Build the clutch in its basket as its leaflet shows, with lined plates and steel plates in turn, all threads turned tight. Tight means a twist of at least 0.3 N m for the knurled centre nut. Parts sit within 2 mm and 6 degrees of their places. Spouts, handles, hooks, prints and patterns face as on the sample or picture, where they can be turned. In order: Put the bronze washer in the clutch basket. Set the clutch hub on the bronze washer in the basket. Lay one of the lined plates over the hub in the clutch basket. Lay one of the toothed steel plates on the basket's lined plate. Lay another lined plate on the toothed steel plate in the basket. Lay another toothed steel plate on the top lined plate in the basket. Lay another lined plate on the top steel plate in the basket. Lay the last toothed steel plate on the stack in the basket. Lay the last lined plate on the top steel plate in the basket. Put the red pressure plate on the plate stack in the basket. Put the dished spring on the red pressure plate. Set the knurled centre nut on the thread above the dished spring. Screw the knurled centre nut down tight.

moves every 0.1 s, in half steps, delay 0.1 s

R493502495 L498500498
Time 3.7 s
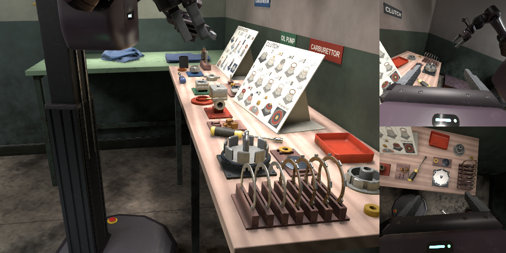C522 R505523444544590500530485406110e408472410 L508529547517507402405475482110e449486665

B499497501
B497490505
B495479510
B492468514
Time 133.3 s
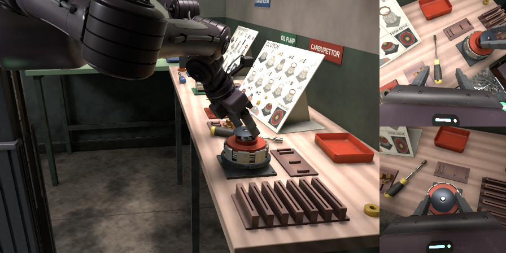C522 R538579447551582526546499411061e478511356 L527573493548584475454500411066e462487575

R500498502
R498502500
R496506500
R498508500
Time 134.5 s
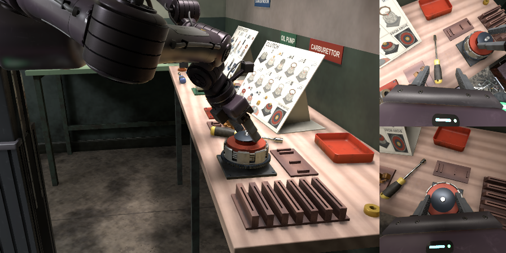C522 R539583447551582525546498411061e478512357 L527573493548584475454500411066e462487575

hold
R494502500
hold
R498500500
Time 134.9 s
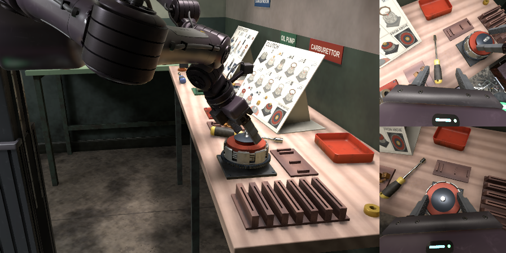C522 R538583447551582525546498411071e478513357 L527573493548584475454500411066e462487575

hold
hold
hold
R498484500
R498468498
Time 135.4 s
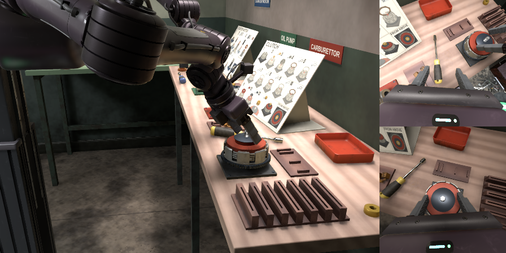C522 R538584447551582525546498411071e478513357 L527573493548584475454500411066e462487575

R504456492500502500500
R515454482500504502477
R533464463500510502500
R550482446500516502500
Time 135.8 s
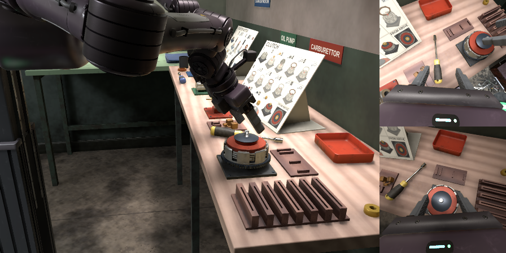C522 R540575445551582525545499411071e479509356 L527573493548584475454500411066e462487575

R562500434500520502500
R569512426500520500500
R569520426500520500500
R567524426500520500500
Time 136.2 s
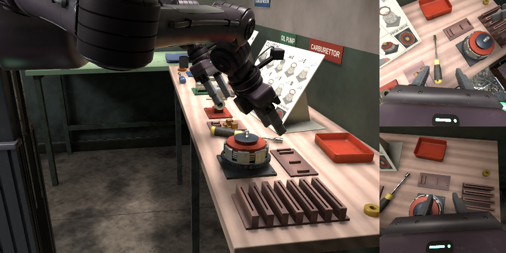C522 R554574431553583518532499405048e477508354 L527573493548584475454500411066e462487575

R567526428500520500500
R567528428500520500500
R566530430500520498500
R564530430500522498500e529506531
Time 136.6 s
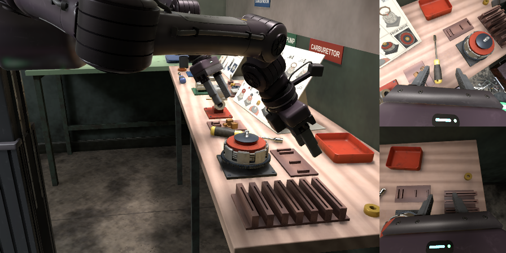C522 R569580415554583510518500402048e477509354 L527573493548584475454500411066e462487575

R562532430500522498500e533510537
R560532436500520496500
R546534448500516498500
R531528461500512498500
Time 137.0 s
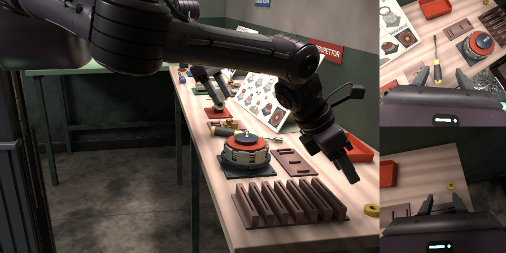C522 R584587400556583501502500400048e481510359 L527573493548584475454500411066e462487575

R515516480
hold
hold
hold
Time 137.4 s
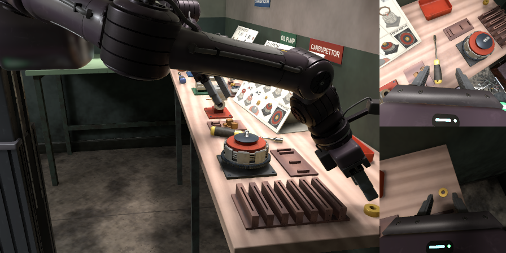C522 R589591394557582498496500400048e482512361 L527573493548584475454500411066e462487575

hold
hold
R504512500
R510524500
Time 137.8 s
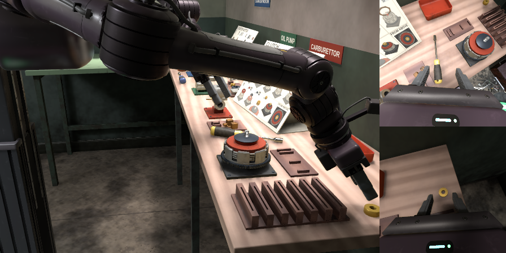C522 R590591394557582498496500400048e482512361 L527573493548584475454500411066e462487575

R514534498
R518538499
R516534499
R510524500
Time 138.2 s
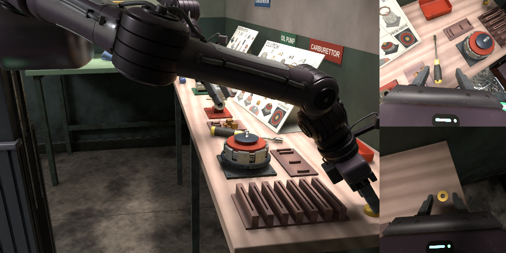C522 R594599394557582498496500400048e485515366 L527573493548584475454500411066e462487575

R504516500
R500510500498500500460
R498504500498500500460
R498500506500500500460
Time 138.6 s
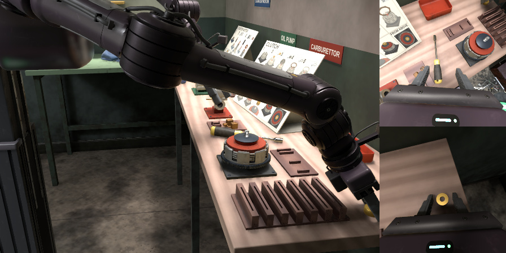C522 R596603394557582498496499400048e487517370 L527573493548584475454500411066e462487575

R496498504
R494498502500500500460
R494498500500500500470
hold
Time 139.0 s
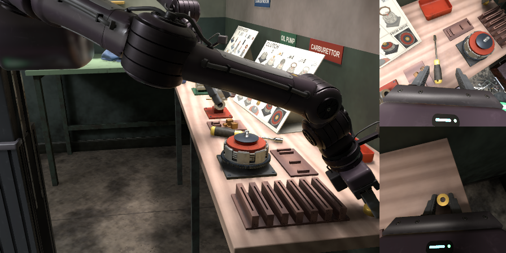C522 R596603394557582498496500400029e488517371 L527573493548584475454500411066e462487575

hold
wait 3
R494488502
R494476502
R488462508
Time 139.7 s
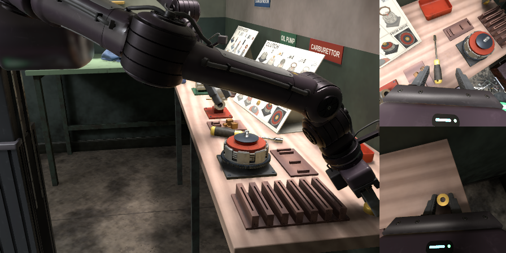C522 R596601394557582498496500400029e487517370 L527573493548584475454500411066e462487575

R477450519500496500500
R457446537500492500500
R440450552500490500500
R428456564500488500500
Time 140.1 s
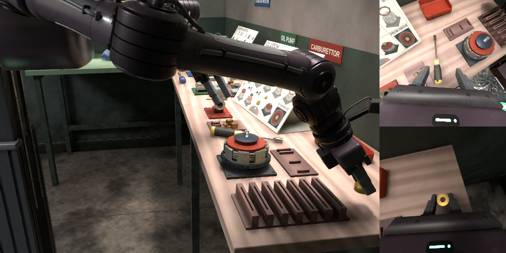C522 R590591400557582500500500400029e485513364 L527573493548584475454500411066e462487575

R422462569500488500500
R421466571500486502500
R421470571500486502500
R419472573500486500500
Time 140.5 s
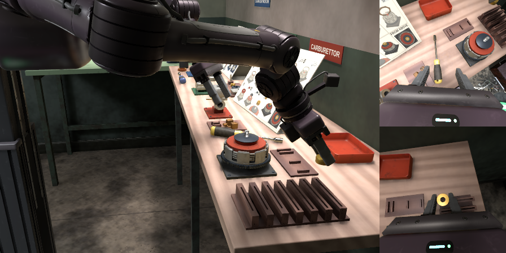C522 R574582415556582506510500401029e480510358 L527573493548584475454500411066e462487575

R417474575500486500500
R417476573500486500500
R417478573502486500500
R417482573502486500500e519500523
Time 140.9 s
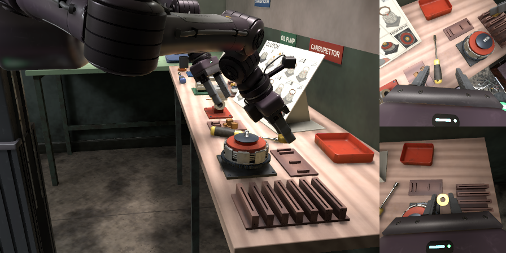C522 R556576431556582512521500402029e479510356 L527573493548584475454500411066e462487575

R422484569500488500500
R434488560500490500500
R448494546500492500500
R469498525
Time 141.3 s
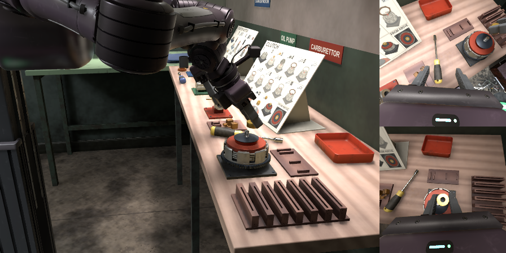C522 R541573445555582517529500404029e482510359 L527573493548584475454500411066e462487575

R488500508500498502500
hold
hold
hold
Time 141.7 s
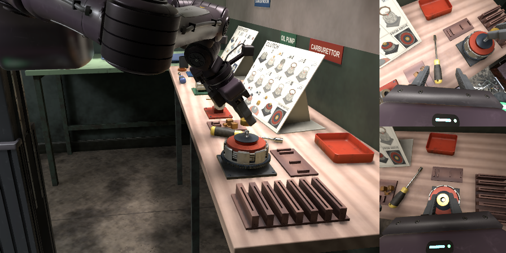C522 R539573447554582518531500405029e483511361 L527573493548584475454500411066e462487575

R498502500
R498506500500500498500
R498508500
R498510500
R498510500502500498500
